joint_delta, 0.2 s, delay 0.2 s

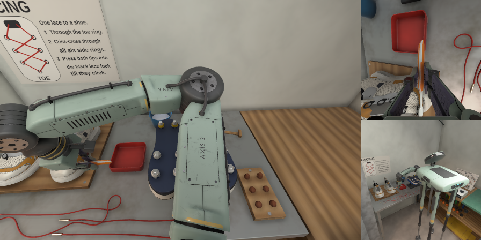R joints 6 110 -80 123 94 -98 17, 510 324 89, 35 -3 -94, -92 -19 -34, 11. Torso joints 599. Base. Head 6 40. Camera 241 9 518, 76 8 -64, 10 -99 0

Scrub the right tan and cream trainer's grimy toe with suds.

R500506496499502506547489 E500499
